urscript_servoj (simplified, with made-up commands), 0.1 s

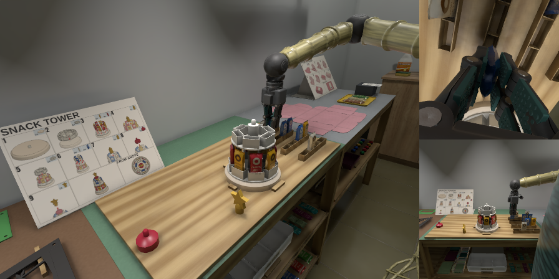R joints 121 69 51 117 -85 -77 -10, 629 -406 904, 0 0 -100, -79 61 0, 15. Torso joints 601. Base. Camera 734 480 1246, 16 -89 -42, -99 -15 -5
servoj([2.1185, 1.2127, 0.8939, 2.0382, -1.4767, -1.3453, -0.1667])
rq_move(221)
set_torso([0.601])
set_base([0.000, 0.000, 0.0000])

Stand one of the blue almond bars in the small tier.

servoj([2.1620, 1.1570, 0.9415, 2.0423, -1.4021, -1.4019, -0.1214])
rq_move(235)
set_base([0.000, 0.000, -0.0003])
